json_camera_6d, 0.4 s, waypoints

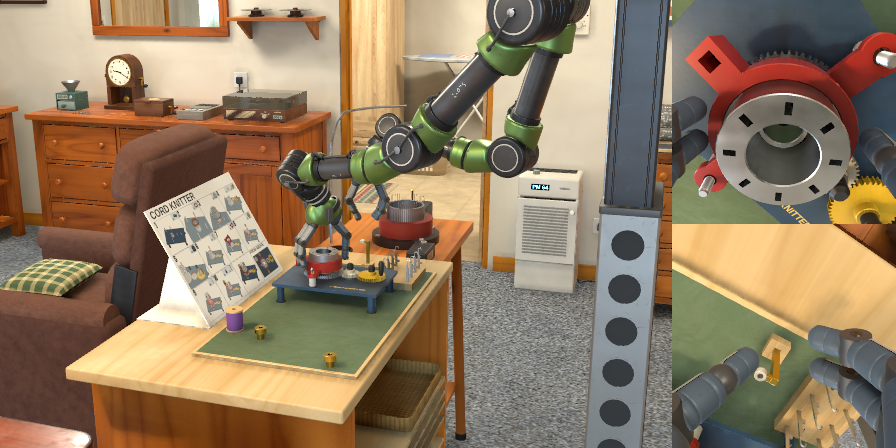R 83 -26 2428, 2 96 27, 97 -9 25, 31, tips 0 -25 145, 12 24 146, -12 24 146. L -30 81 2206, 0 96 27, 90 -12 42, 98, tips 0 58 145, 12 -57 147, -12 -57 146. Base. Camera 795, -1 -96 -28
{"right": {"position": [0.083, -0.026, 2.428], "rotation": [-0.261, -0.261, 0.929, 0.965, -0.087, 0.247], "gripper": 0.031, "thumb": [0.000, -0.025, 0.145], "index": [0.012, 0.024, 0.146], "middle": [-0.012, 0.024, 0.146]}, "left": {"position": [-0.030, 0.081, 2.206], "rotation": [-0.435, -0.247, 0.866, 0.901, -0.117, 0.419], "gripper": 0.098, "thumb": [0.000, 0.058, 0.145], "index": [0.012, -0.057, 0.147], "middle": [-0.012, -0.057, 0.146]}, "base": [0.000, 0.000, 0.000]}

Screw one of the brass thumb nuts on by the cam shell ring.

{"right": {"position": [0.083, -0.026, 2.428], "rotation": [-0.261, -0.262, 0.929, 0.965, -0.087, 0.247], "gripper": 0.031, "thumb": [0.000, -0.025, 0.145], "index": [0.012, 0.024, 0.146], "middle": [-0.012, 0.024, 0.146]}, "left": {"position": [-0.049, 0.031, 2.152], "rotation": [-0.511, -0.234, 0.827, 0.859, -0.131, 0.494], "gripper": 0.073, "thumb": [0.000, 0.045, 0.145], "index": [0.012, -0.044, 0.147], "middle": [-0.012, -0.043, 0.146]}, "base": [0.000, 0.001, 0.000]}
